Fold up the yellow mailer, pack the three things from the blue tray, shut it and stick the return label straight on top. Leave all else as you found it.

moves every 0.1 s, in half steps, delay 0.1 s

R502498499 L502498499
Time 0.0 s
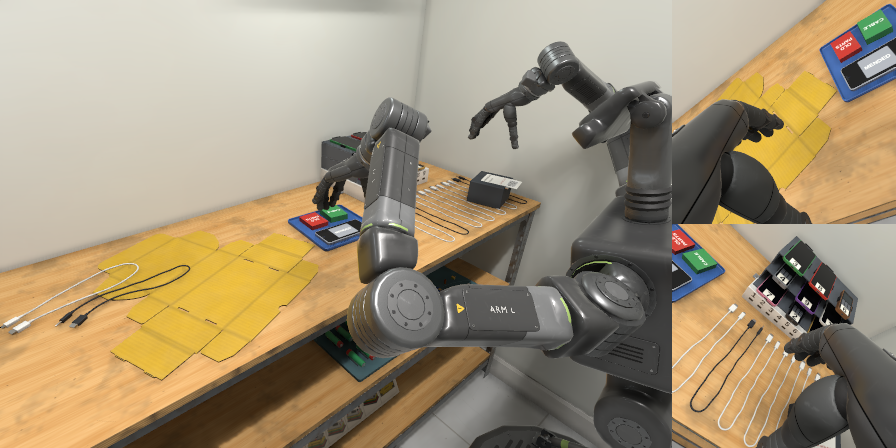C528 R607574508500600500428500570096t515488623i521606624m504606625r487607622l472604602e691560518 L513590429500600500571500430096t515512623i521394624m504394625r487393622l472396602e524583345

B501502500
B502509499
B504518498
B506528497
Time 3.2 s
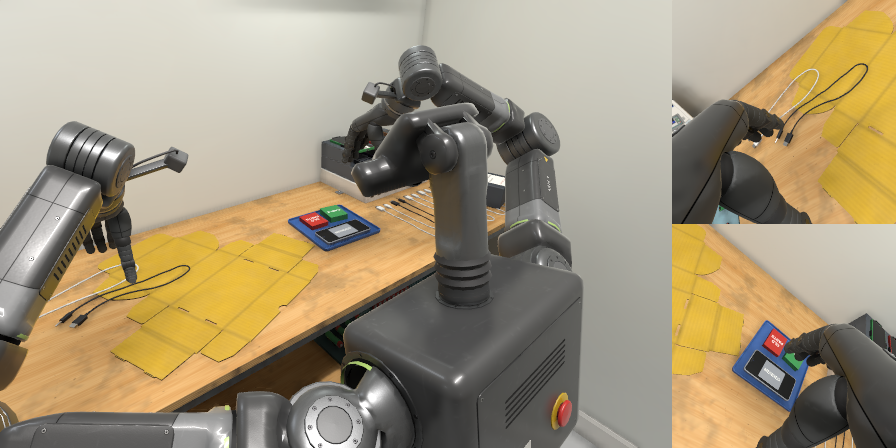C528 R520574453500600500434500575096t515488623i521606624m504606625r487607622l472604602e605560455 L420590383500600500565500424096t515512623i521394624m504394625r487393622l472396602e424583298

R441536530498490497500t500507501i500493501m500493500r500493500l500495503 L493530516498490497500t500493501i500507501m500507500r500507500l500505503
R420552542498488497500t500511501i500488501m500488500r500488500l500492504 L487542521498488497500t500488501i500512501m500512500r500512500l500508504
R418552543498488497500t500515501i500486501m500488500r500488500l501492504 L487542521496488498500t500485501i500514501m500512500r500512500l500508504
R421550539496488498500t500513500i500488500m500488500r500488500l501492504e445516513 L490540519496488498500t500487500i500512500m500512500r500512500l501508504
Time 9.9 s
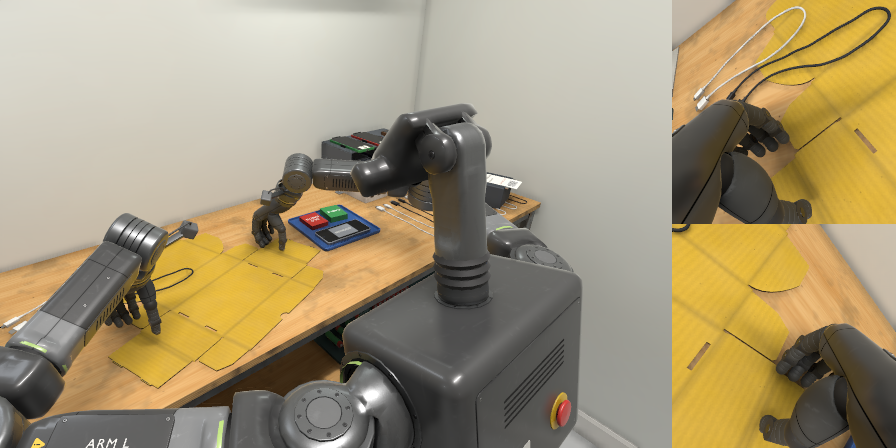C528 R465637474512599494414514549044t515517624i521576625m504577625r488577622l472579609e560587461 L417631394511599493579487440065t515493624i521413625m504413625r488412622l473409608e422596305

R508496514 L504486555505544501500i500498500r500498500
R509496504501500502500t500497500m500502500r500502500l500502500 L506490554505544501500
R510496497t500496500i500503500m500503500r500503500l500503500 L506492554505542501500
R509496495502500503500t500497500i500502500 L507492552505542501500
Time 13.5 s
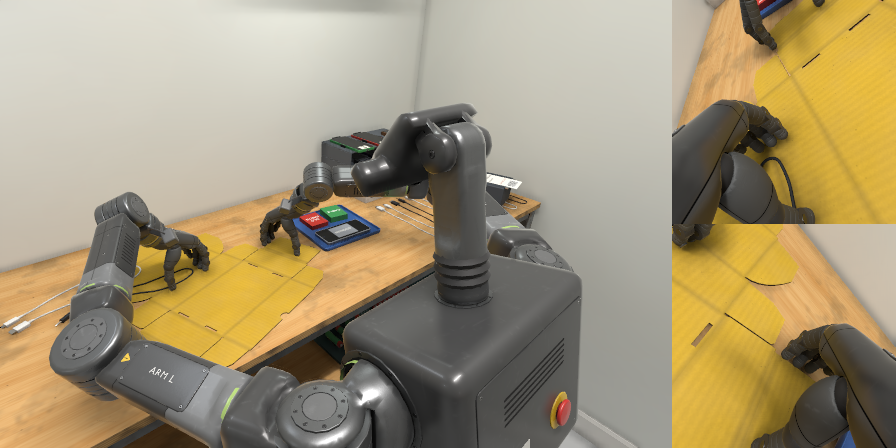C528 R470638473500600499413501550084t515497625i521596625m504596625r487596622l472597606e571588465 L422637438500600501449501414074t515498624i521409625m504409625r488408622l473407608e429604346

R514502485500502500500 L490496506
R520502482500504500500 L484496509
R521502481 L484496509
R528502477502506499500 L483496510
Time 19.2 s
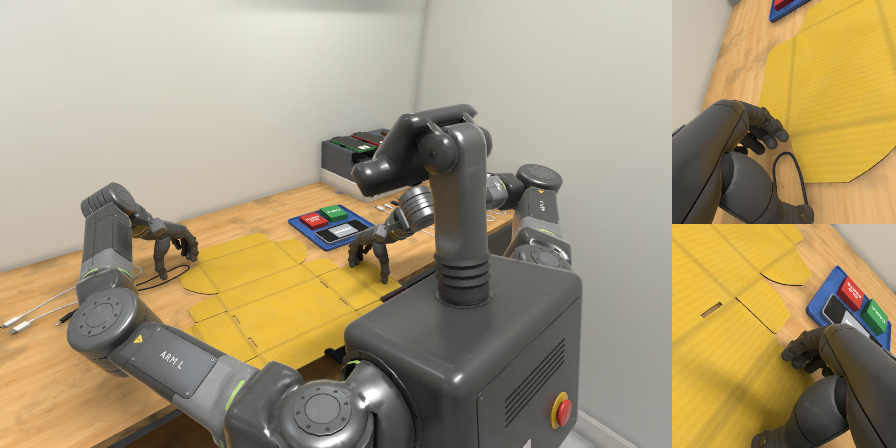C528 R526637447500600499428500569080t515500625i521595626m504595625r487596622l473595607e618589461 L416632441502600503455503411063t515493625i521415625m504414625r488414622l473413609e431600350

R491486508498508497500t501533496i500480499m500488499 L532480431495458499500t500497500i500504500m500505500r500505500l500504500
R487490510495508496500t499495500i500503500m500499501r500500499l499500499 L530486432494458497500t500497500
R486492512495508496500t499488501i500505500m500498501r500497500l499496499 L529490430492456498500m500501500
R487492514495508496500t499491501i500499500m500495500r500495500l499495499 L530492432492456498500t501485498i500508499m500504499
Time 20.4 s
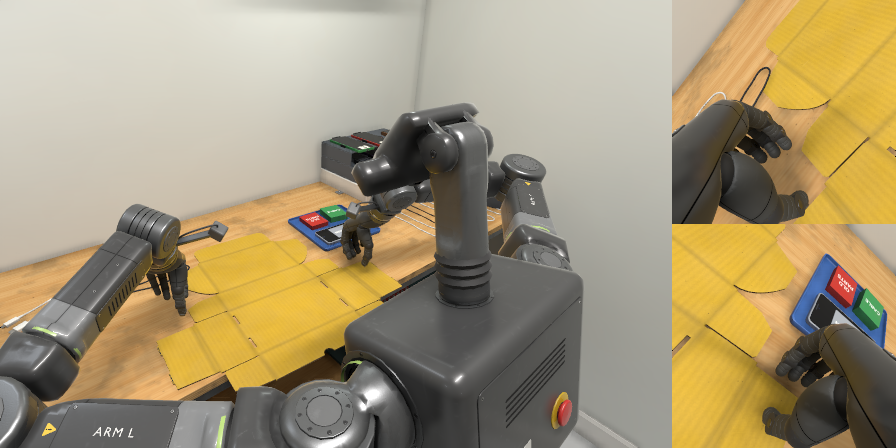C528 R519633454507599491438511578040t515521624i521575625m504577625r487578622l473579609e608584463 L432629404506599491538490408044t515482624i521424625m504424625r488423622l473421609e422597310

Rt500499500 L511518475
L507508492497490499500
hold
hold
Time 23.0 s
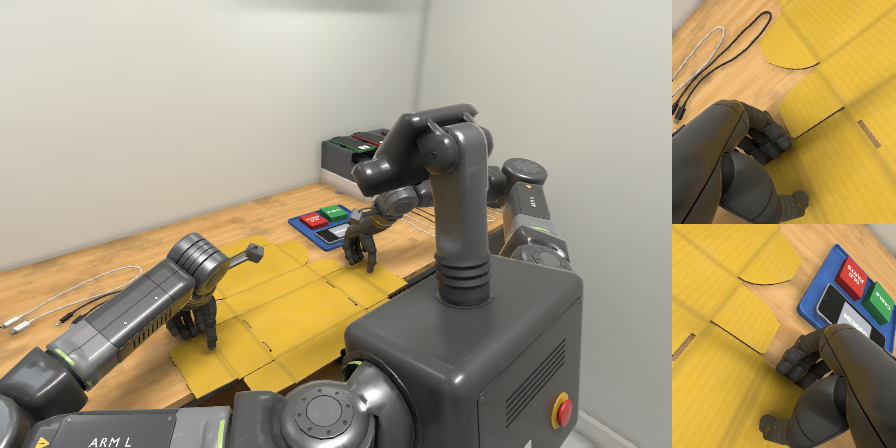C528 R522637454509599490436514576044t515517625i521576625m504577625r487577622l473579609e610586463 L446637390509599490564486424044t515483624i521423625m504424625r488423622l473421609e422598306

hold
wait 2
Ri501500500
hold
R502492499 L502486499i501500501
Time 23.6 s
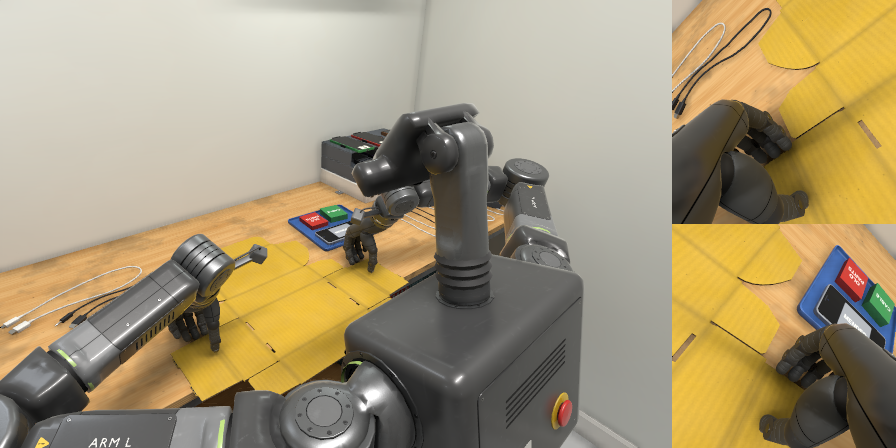C528 R522637454509599490435513575044t515517625i521576626m504577625r487577622l473579609e611587463 L447637389509599490565486425044t515483624i521424625m504424625r488423622l473421609e422598306

R502478499 L502462499
R491468480501498502500t500505500i500495500m500495500r500495500l500495500 L494454497503508501500
R474468443502494503500 L480470489509522499500i500500499
R456476412505492504500t500501500i499499500m501500500e425468511 L468490484513532499500
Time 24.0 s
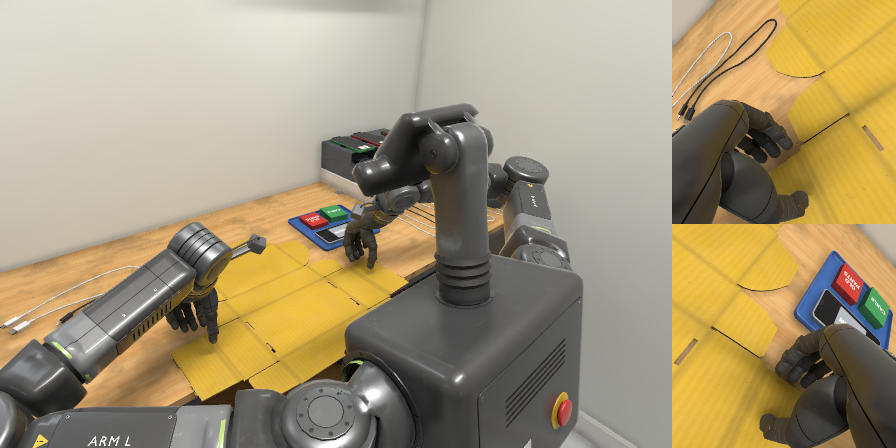C528 R521633452508599490435513574039t515520625i521574626m504574625r487574622l473576609e610585463 L447631389509599490563487423044t515483624i522424626m504424625r488423622l473421609e422596306

R448480398505492504500t500510498i499495499m500498499e405458507 L462498483518536499500
R445486398505492504500t500501500i500499500m500499500 L463498484519538501500e518508423
R446492399505490504500t500506499i500495499m500497500 L462498487519538501500
R445498398505490504500t500496501i500501501m500499501 L464496490517538502500
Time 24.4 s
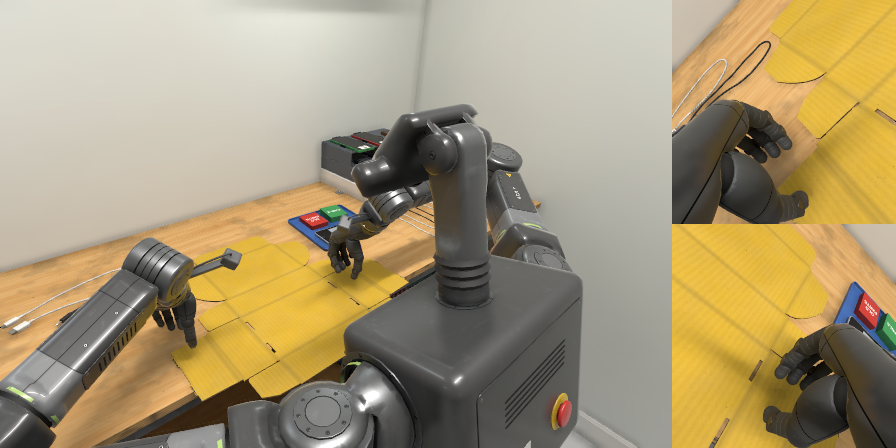C528 R511630434506600494430509571031t515525624i521570625m504572625r487572622l473574609e594578464 L439631386508600499542496409044t515483624i522424625m504424625r488423622l473421609e424598292

R445504400503490505500i500501500 L465498492516538500500
R445508400504492507500 L466496494518538499500
R444512403504492507500t500499500e378482464 L466496497518538499500
R444514403506492506500 L467496498519538501500
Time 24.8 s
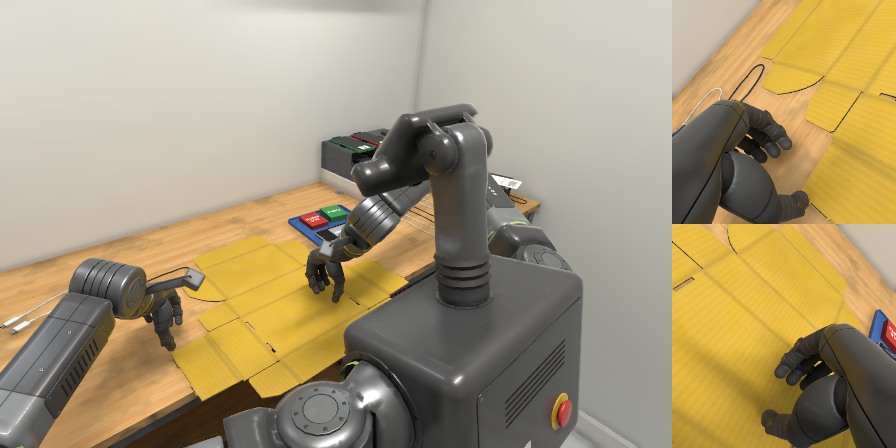C528 R502631417504600497426505567033t515523625i521571625m504571626r487572622l473574609e571574462 L433630386509599507522505402044t515483624i522424625m504424625r488423622l473421609e427599282

R443518406505490504500 L468494500517538502500
R456520424503492505500 L469494502517538502500
R478522457 L470494504517538502500
R496520489 L472494507519538501500
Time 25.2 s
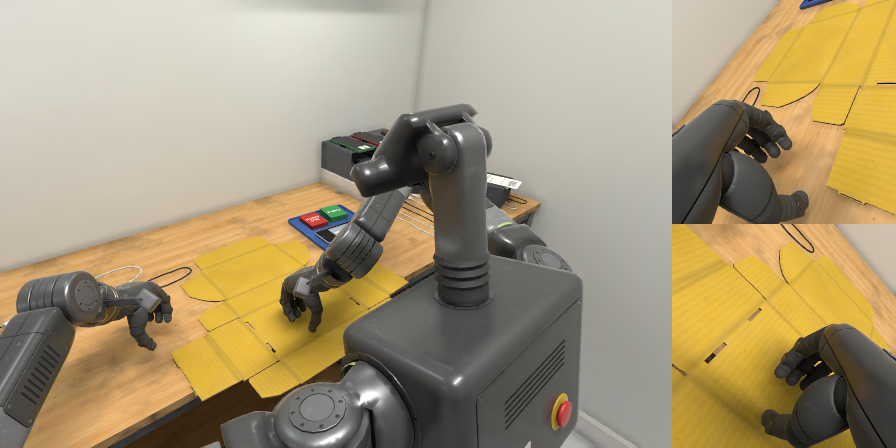C528 R490635398500600501422500563033t515523624i521571625m504571626r487572622l473574609e548572452 L426630386512598517494518402044t515483624i522424625m504424625r488423622l473421609e429601279

R503520501 L473492509519540501500
R503516501 L471494510517540502500
L471494510517538502500
Rm500501500 L471496514516538500500e485512546
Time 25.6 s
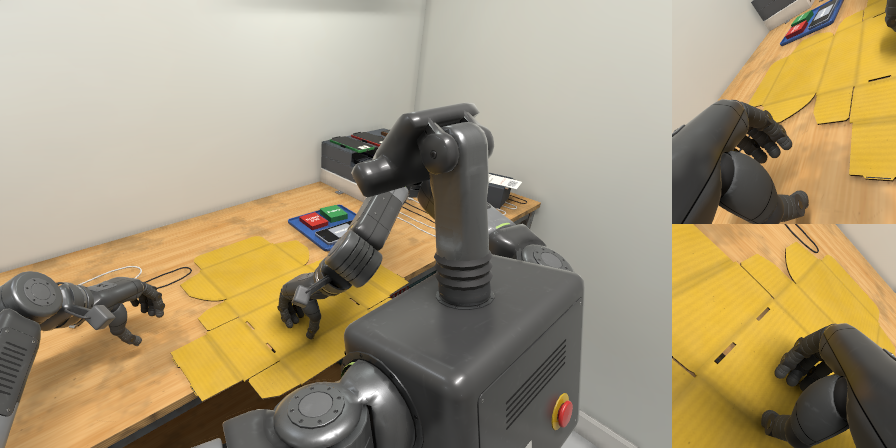C528 R490637398499600500422499563034t515522624i521571625m504571625r487572622l473574609e546574451 L420629388517595525469529409044t515483624i522424625m504424625r488423622l473421609e427603283

L471494517516538500500
L473494520517538502500
Ri501501501 L474494527519538501500
L481496523514530501500
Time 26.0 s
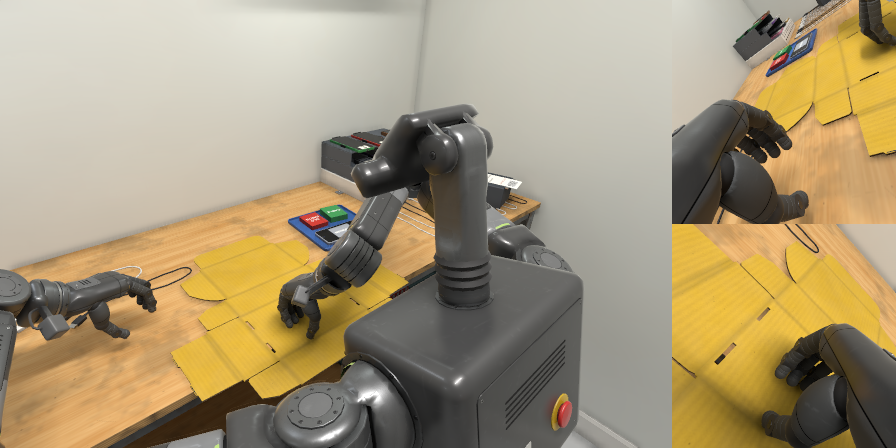C528 R489637398499600500422499563034t515522624i521570625m504571625r487572622l473574609e546575451 L415628391524592530448539424044t515483624i522424625m504424625r488423622l473421609e424606293

Ri501502501m500502501 L490498515507518500500
Rm500501500
Rt501502500
hold
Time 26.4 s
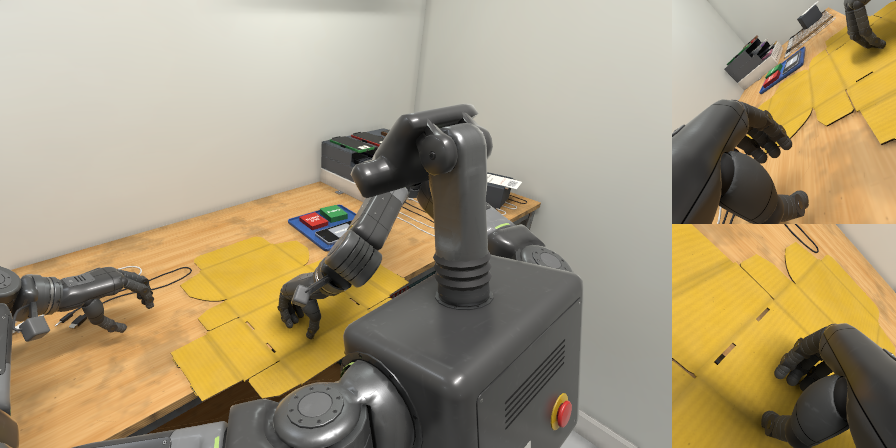C528 R489637398499600500422499563034t515521624i521570625m504571625r487572622l473574609e546575451 L413628394528591532440542432044t515483624i522424625m504424625r488423622l473421609e423608301

Ri501503501
Rt501502500m500499500
L503496501
hold
hold
Rt501502500i501504500
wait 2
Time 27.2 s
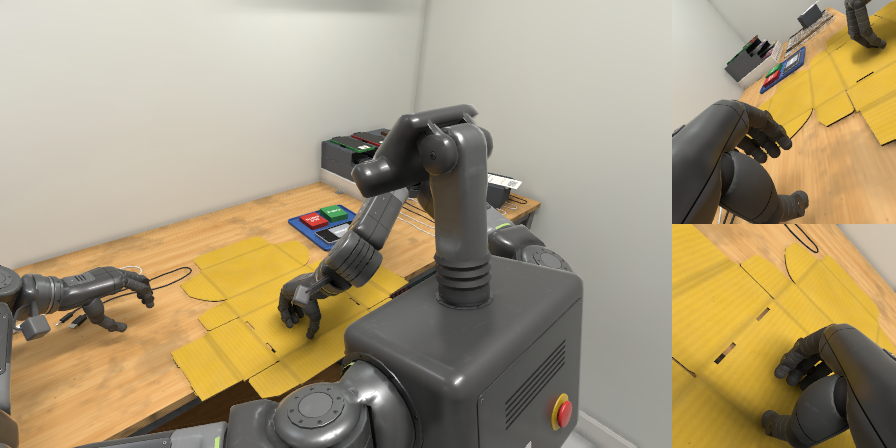C528 R490637398499600500422499563034t515522624i521571625m504571625r487572622l473574609e546575451 L413628394528591532440542432044t515483624i522424625m504424625r488423622l473421609e423608301

Li500499500
Rt501502500 Lt515495501i500489500m500495501r500499500
Lt541473493i502467496m500479503r499488501l499496500
Ri501503501 Lt551451477i504446482m500453498r498466498l495485497
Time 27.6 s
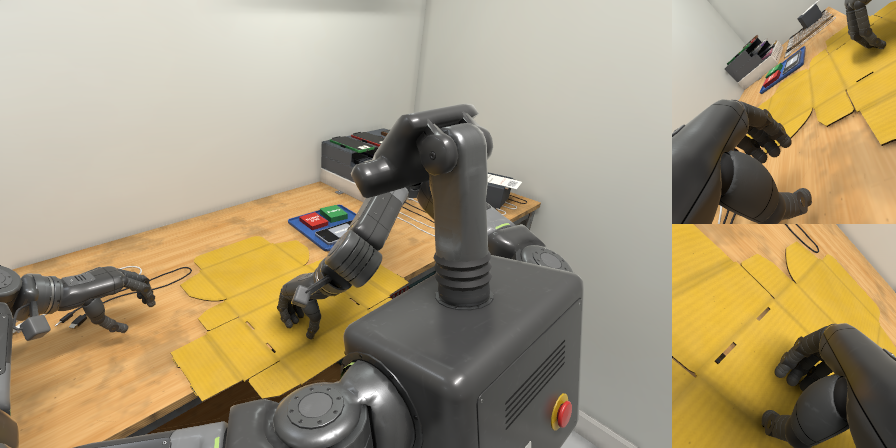C528 R490637398499600500422499563034t515522624i521571625m504571625r487572622l473574609e546575451 L413628394528591532440542432045t519482625i522421625m504423626r488423622l473421609e423608301

Rm500501501 Lt536436461i504452476m500441484r496448487l491470488
Lt500436454i503471481m500453480r496449476l490468483
Ri500503501 L501498502t485459469l493475483
Rt501503500 Lt487483488i501493493m500489491l497488490
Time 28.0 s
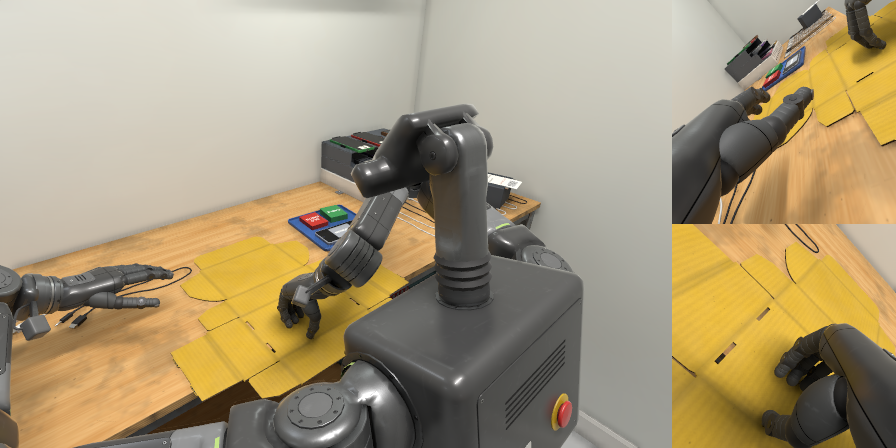C528 R490637398499600500422499563034t515522624i521572625m504571625r487572622l473574609e546575451 L413628394528591532441542432032t568406580i526362603m504357612r483364606l463388596e423608301

Lt492496499m500492492r499495495l499493493
R504512500502500499500 L503502501t497498500l499496495
R504510500507500505500t502502500 L499520503t497499501
R506510499513500511500t502502500 L496544505
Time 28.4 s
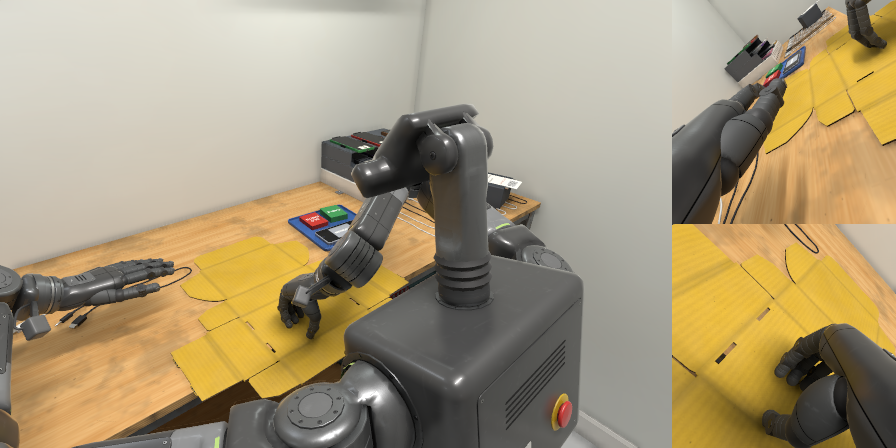C528 R490637398499600501422499563034t515523624i521572626m504571625r487572622l473574609e546575451 L413628394528591532440542432029t556396575i527357597m504347603r482355598l461378586e423608301

R507510496518500515500e476486479 L494558506t499500500
R507510496521500516500i500502500e470484471 L495562507t501500499
R507510496522500518500e466488469 L496560509t500499499
R505510497522500518500e464496470 L499562510
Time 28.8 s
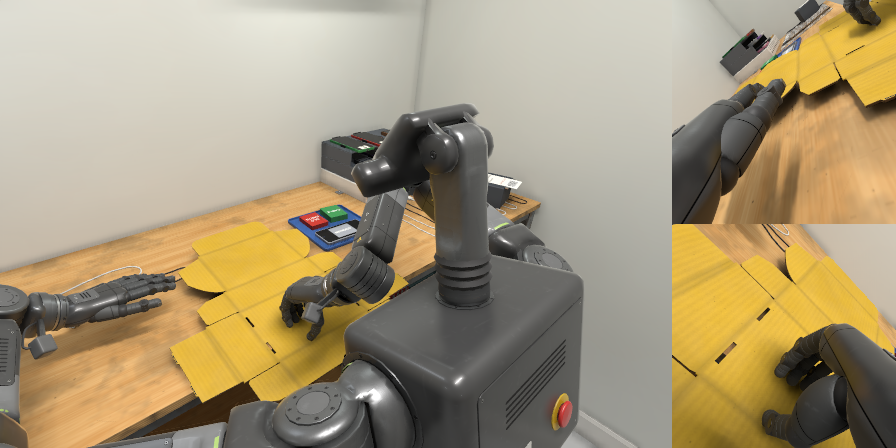C528 R490637397489599512423484562034t515523624i521572625m504571625r487572622l473574609e542572448 L411639395528591532441542432030t556396575i527357597m504347602r482355598l460377585e423611302

R506510499518500515500e468500472 L505558516
R504510500517500513500 L513554523t498499500
R503508501t502502500i500501501 L534536543500504500500t497499500
L552518562500508500500t497499500e501510541
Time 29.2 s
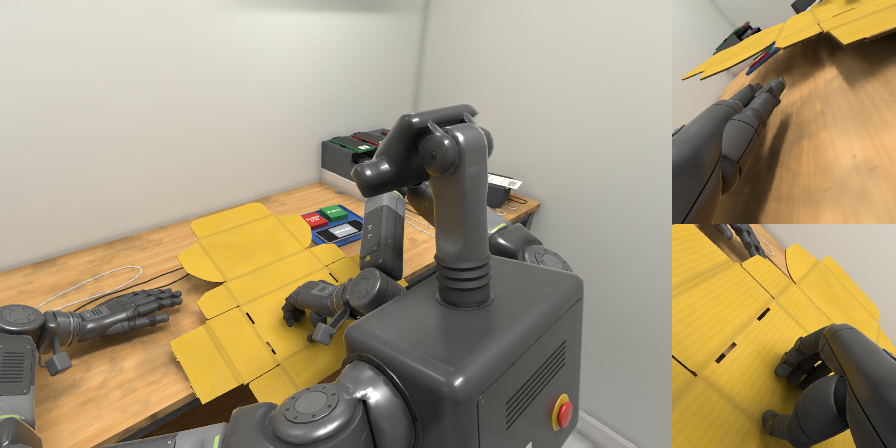C528 R490637397479595524425469559034t515523624i521572625m504571625r487572622l473574609e537570443 L412650399528591532440542432029t555396574i527357597m504347602r482355598l460377585e424616305

L566504575500510500500t499500500e500506553
L570502577500510500500t502501500e502506556
Ri500501500 L570500573501508502500e505508553
R502508503503502501500 L569498568501506502500e506506550
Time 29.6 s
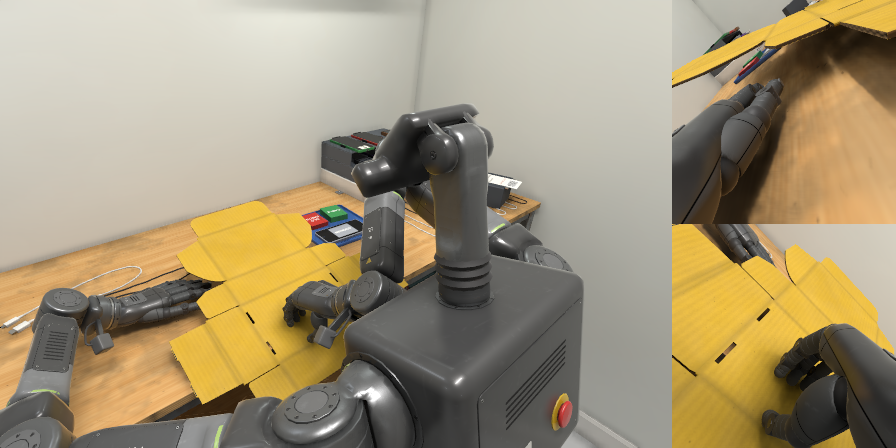C528 R491637397478595524425468558034t515522624i521572626m504572626r487572622l473574609e536570442 L424652412530591530436542436029t554396574i527357597m504347602r482355598l460377585e424618314

L570498566500506500500e506506547
R500508504499502498500t502502500 L568498562e507506549
R499506505491500492500m500500499 L569500564500506500500e509506552
R496504509484500484500 L564496560e511504551
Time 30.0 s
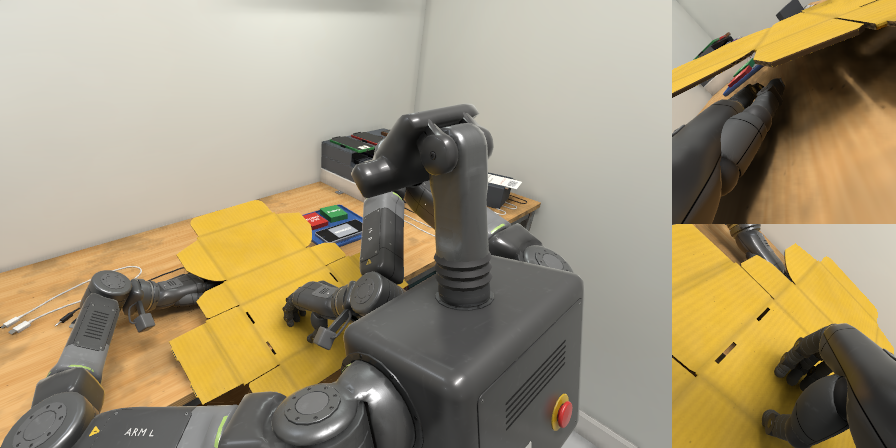C528 R491637397479595524426468559034t515522624i521572626m504572626r487572622l473574609e535570442 L437652425531591528434542438029t555396574i527357597m504347602r482355598l460377585e425619324

R489490518480500481500 L545498541
R481476527480502481500
R471474538481500483500t501500500i499501500m500500501
R468482537482500485500t499499500 L502496496
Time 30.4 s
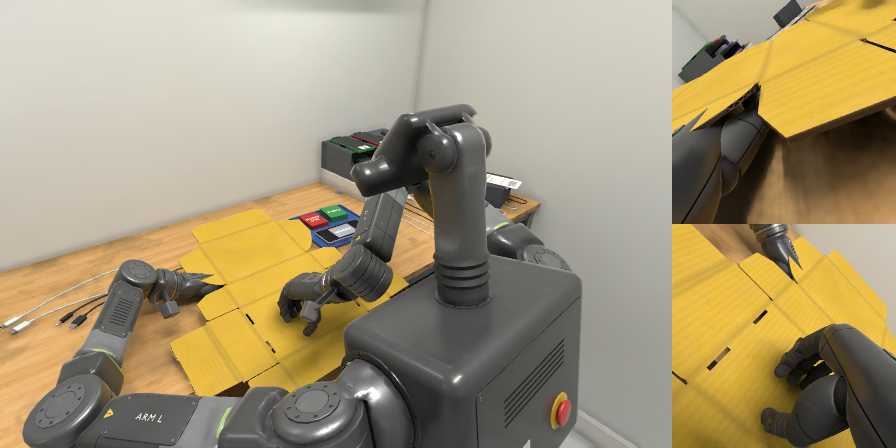C528 R488635400490599512423485562033t517524624i521572626m504572625r487572622l473574609e542571448 L444653432531591528433542439029t555396574i527357597m504347602r482355598l460377585e427619331

R479504528483500487500i500499500
R490520515484500488500
R500530504491500492500t499499500
R503534501m500501500
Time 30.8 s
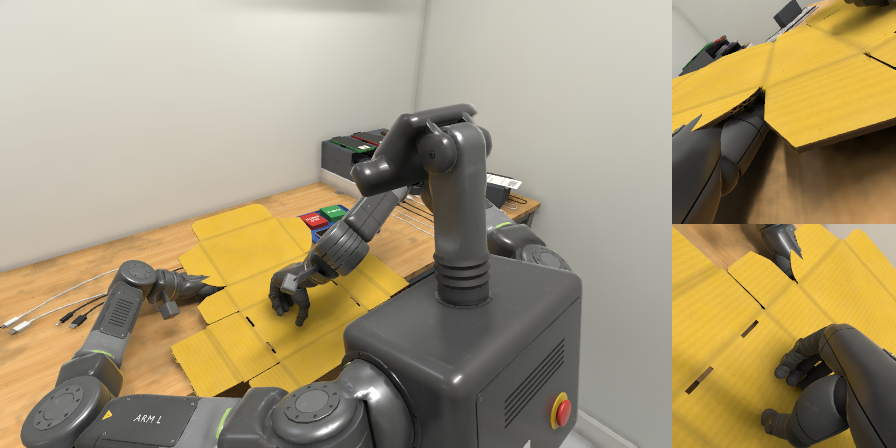C528 R484636404499600501422498563032t516523624i521570625m504571625r487572622l473574609e548574453 L444653432531591528433542439029t555396574i527357597m504347602r482355598l460377585e427619330

R505528497
Ri501502500
hold
hold
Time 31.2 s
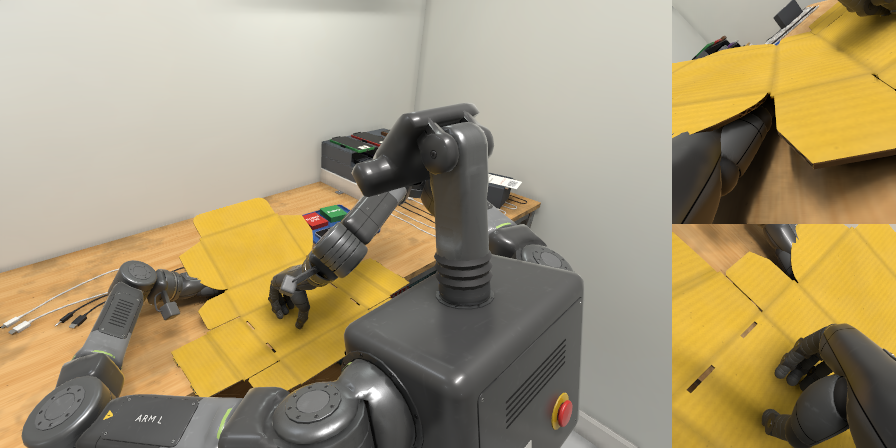C528 R484637404499600500422499563033t515523624i521571625m504571625r487572622l473574609e548575453 L445653432531591528433542439029t555396574i527357597m504347602r482355598l460377585e427620331

R506520499
L503488498500502500500
L507476496500504500500
Rt500499501 L513468490501508502500
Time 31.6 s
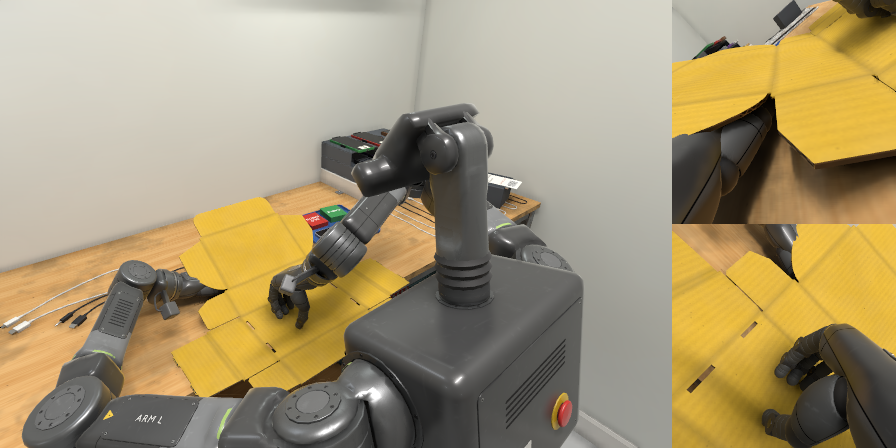C528 R484637404499600500422499563033t515523624i521571625m504571625r487572622l473574609e548576453 L445652431532590528433543440029t555396574i527357597m504347602r482355598l460377585e427620331

L520468486501514502500
L529470479500520500500
Rt500498501 L537468476500528500500t501500499
R505520497504500502500 L544470468500526500500t503500498
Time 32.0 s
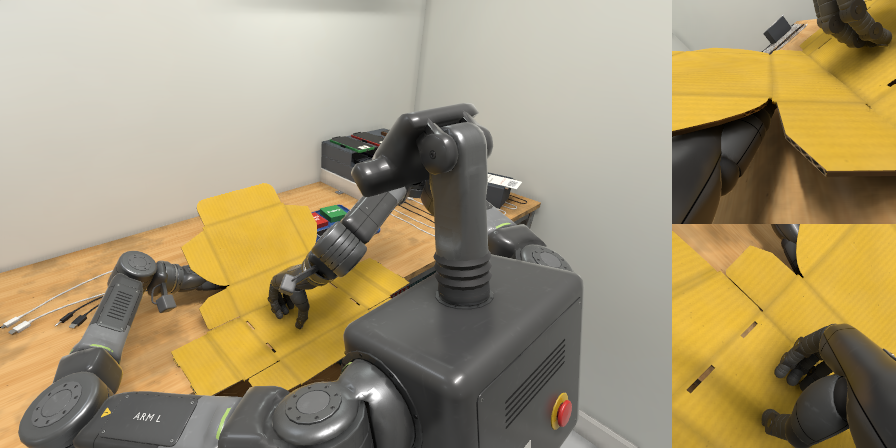C528 R484637404499600500422500563033t515523624i521571625m504571625r487572622l473574609e548575453 L448647429534590526428543445028t550395576i527357597m504347602r482355598l460377585e426618331

R507518496510500510500i500502501m500500501e490500494 L548474459t506500498e492488479
R509516495517500518500t500498500e486494492 L550484450t508501498
R510516494522500522500 L549498449t510502499
R511516496523500524500i500499500 L544514452t512504499
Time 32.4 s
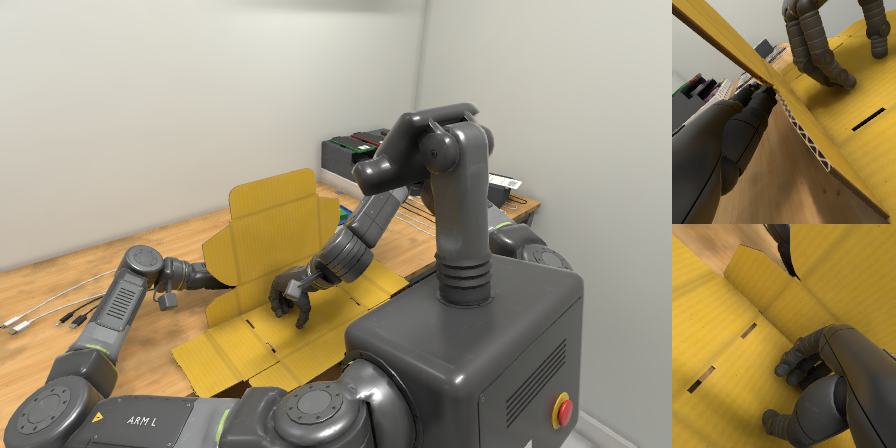C528 R484637404492600505423491563034t514523624i521573626m504572626r487572622l473574609e548574452 L456642421537590522423543453026t548393574i527357597m504347602r482355598l460377585e425616327

R510516497522500526500 L535522461t512504500
R506518499519500521500m500500499 L525520472t512505500
Rt501495502 L520518482499504503500t515507501
R499518505t502493503 Lt518508502
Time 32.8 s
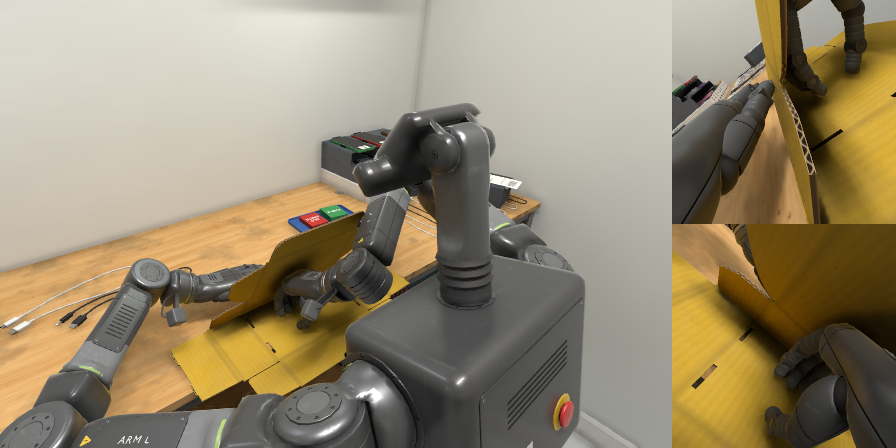C528 R485636403479596516425473560029t514526623i521572626m504569625r488570622l473574609e544573450 L461644415538590523424544452024t545391572i527357597m504347602r482355598l460377585e424618320

R498518508505502504500t502492503m500504500r500503500 Lt521509502
Rt503491503m500505500 Lt522510502
Rt503490503m500506501r500504500 Lt523510502
Rt504489503m499507501 L510510497502504508500t520509503
Rt504488503 L500500507502502508500t522510503
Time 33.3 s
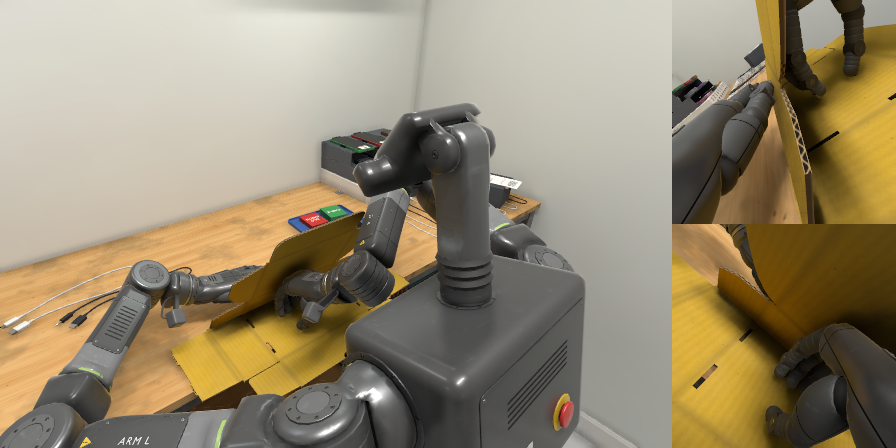C528 R485636403478596516425473560028t513527623i521572626m504568624r488570622l473574609e544573450 L461644415539590522425544451025t545392572i527357597m504347602r482355598l460377585e424618319

Rt504487503m499507501r499504500 L486492520502498508500t523511503
Rt504486503 L472488532502492508500t524512503
Rm500505501r499500500 L462492538504488507500t523512501e499486519
Rt504487502r500498500 L457502538503486505500t516509500
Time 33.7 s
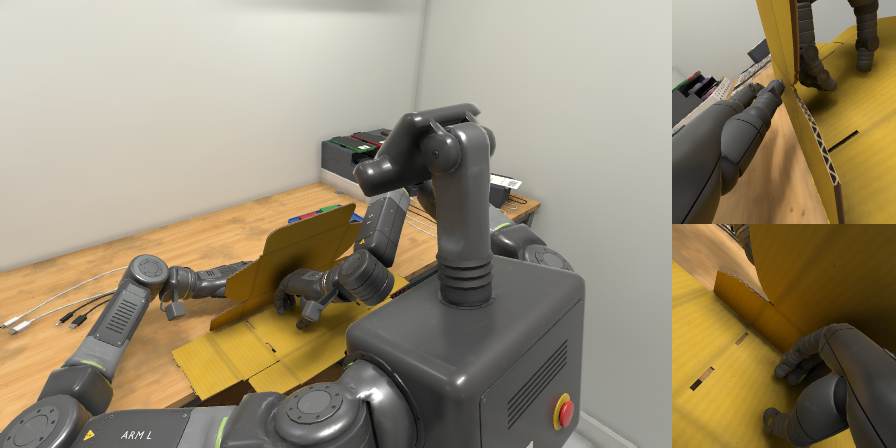C528 R485636403478596517425472560034t515524625i521572626m504574626r487574622l473574609e544573450 L459643418537590522426543449031t558398575i527357597m504347602r482355598l460377585e424617322

Rm500497500 L458512536502486503500t508505500
Rm500496499 L467520531502486503500t504502499
Rm500496499 L470524520501488502500t500500499
Rt504488501 L457518490501490502500t498498499
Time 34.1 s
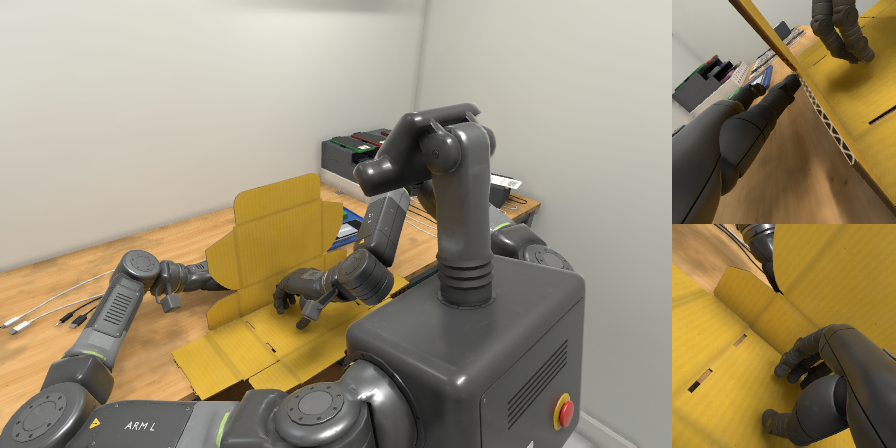C528 R485635404477596517425472560035t515523625i521572626m504574626r487572622l473574609e544573450 L451644425533590526430543443038t571405575i527357597m504347602r482355598l460377585e425616325

R502522503503498501500 L438510460501492502500
R505512504501490497500 L426504439501494502500t498499501e490494443
R508498509498482492500t503488500 L424502433500494500500t496498501e493490444
R510486510497476490500 L424502433500494500500t491496500e494490446
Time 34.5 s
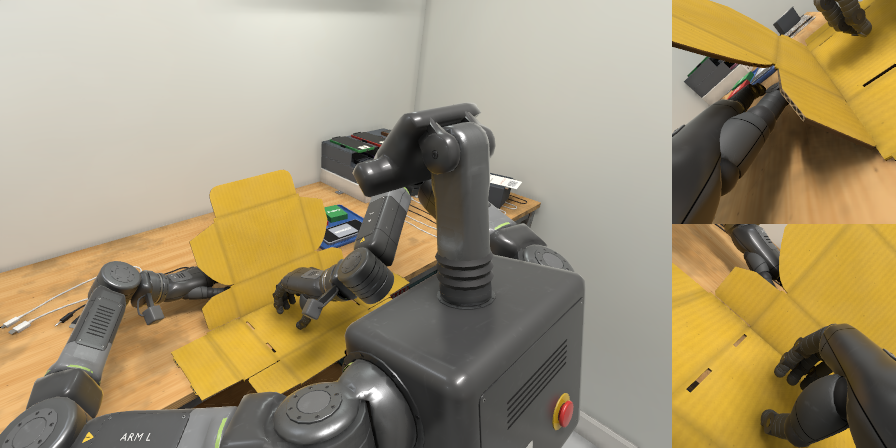C528 R485635404478596516424473559035t516522625i521572626m504572625r487572622l473574609e545573451 L440647420531591529433542439036t568402575i527357597m504347602r482355598l460377585e424617320

R513474511497474490500t499487500i500502499m500502500r500502500l500502500 L427498434500494500500t489494499
R517472513496470493500t498494499i500507499m500508500r500508500l500508500 L429500433500494500500
R516478521498466492500t497496499i500513500m500513500r500513500l500513500e581496532 L430498434498492501500t498498499
R518486527498464489500t497493499i500516500m500516500r500516500l500516499e584496530 L444490435497482502500t500500499
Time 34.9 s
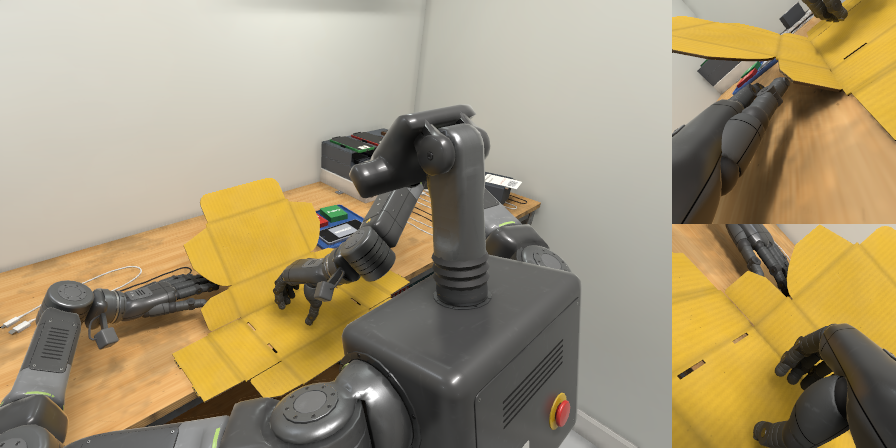C528 R487632406483598510413480546050t518509625i521574625m504575625r487575622l473577609e557571456 L426647407530590530436543436030t558397575i527357597m504347602r482355598l460377585e423616309

R518488527498466489500t498491500i500515500m500515500r500515500l500514498 L461476437497472502500
R518488527498466489500 L477462437495464503500
R518488524497466490500 L489454441495464503500t498499501
R517488525498464489500 L503446450495464503500
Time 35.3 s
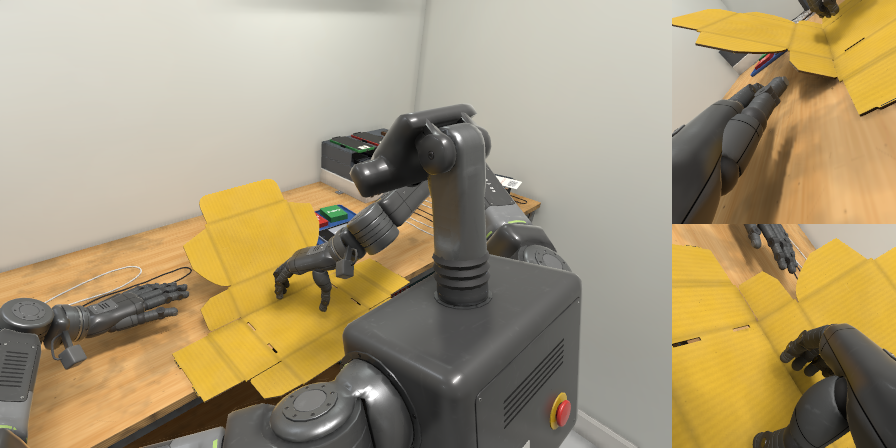C528 R490630411488599506404487525077t515501624i521593625m504593625r487594622l473594607e572571461 L416643395524591533447541426030t559397574i527357597m504347602r482355598l460377585e424612295

R517488525498466489500 L515442459495464503500
R518488527498466489500 L527440466497464502500
R518488527497466490500 L531440470497464502500t499500500
R517488525498464489500e534508506 L539440475497464502500
